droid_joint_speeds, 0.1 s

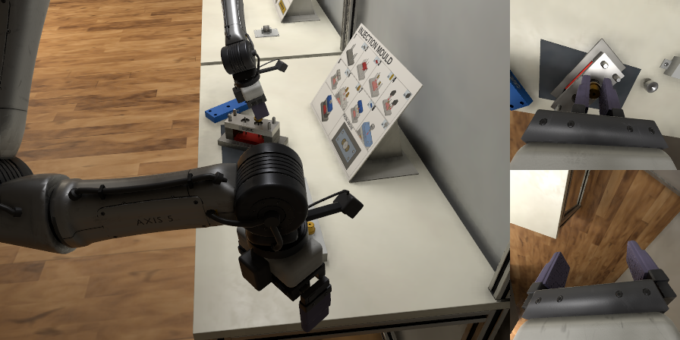R joints -20 35 11 115 38 -92 141, 308 -429 275, 9 4 -100, 71 -70 3, 94. L joints 11 54 -86 108 -3 -59 -74, 200 287 118, 28 9 -95, 29 -96 0, 18. Torso joints 754. Base. Camera 327 -777 738, -11 78 -61, 99 11 -4

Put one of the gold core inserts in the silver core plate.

[0.00, 0.00, 0.00, 0.00, 0.00, 0.00, 0.00, 0.00, -0.01, -0.04, 0.00, -0.08, -0.01, 0.04, 0.01, 1.00, 0.000, 0.000, 0.000, 0.00]
